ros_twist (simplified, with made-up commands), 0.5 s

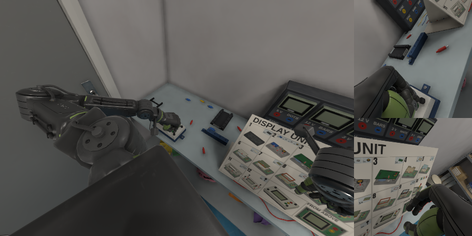R 403 -101 202, 0 0 -100, 76 -65 0, 19, tips 15 30 124, 24 64 125, 6 64 125, -10 41 66, -22 39 59. L 277 372 66, 8 1 -100, -93 36 -7, 0, tips 21 -44 81, 17 -47 124, 6 -44 74, -10 -40 66, -23 -39 59. Base. Head 53 49. Camera 67 65 596, 39 53 -75, 80 -60 0

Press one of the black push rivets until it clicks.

right_twist: {linear: {x: 0.000, y: 0.000, z: 0.000}, angular: {x: 0.00, y: 0.00, z: 0.00}}
right_gripper: {position: 0.018}
right_thumb: {thumb_x: 0.000, thumb_y: 0.000, thumb_z: 0.000}
right_index: {index_x: 0.000, index_y: 0.000, index_z: 0.000}
right_middle: {middle_x: 0.000, middle_y: 0.000, middle_z: 0.000}
right_ring: {ring_x: 0.000, ring_y: 0.000, ring_z: 0.000}
right_little: {little_x: 0.000, little_y: 0.000, little_z: 0.000}
left_twist: {linear: {x: 0.000, y: 0.061, z: 0.007}, angular: {x: -0.04, y: -0.06, z: 0.04}}
left_gripper: {position: 0.000}
left_thumb: {thumb_x: 0.000, thumb_y: 0.000, thumb_z: 0.000}
left_index: {index_x: 0.000, index_y: 0.000, index_z: 0.000}
left_middle: {middle_x: 0.000, middle_y: 0.000, middle_z: 0.000}
left_ring: {ring_x: 0.000, ring_y: 0.000, ring_z: 0.000}
left_little: {little_x: 0.000, little_y: 0.000, little_z: 0.000}
cmd_vel: {linear: {x: 0.000, y: 0.000}, angular: {z: 0.000}}
head: {pan: 0.00, tilt: 0.00}
